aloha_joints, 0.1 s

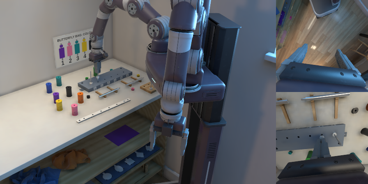R joints 51 62 12 82 0 24 -1, 340 -537 901, 0 0 -100, 77 63 0, 4. L joints 60 13 28 129 0 11 -1, 182 402 1038, 0 -1 -100, -87 50 0, 94. Torso joints 846. Base. Camera 471 1184 1704, -19 -85 -48, -98 20 4
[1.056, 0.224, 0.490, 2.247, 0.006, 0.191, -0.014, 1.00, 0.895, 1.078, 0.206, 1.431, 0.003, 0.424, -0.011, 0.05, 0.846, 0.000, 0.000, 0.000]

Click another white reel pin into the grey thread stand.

[1.055, 0.223, 0.490, 2.247, 0.006, 0.191, -0.014, 1.00, 0.896, 1.093, 0.208, 1.420, 0.003, 0.417, -0.012, 0.00, 0.846, 0.000, 0.000, 0.000]
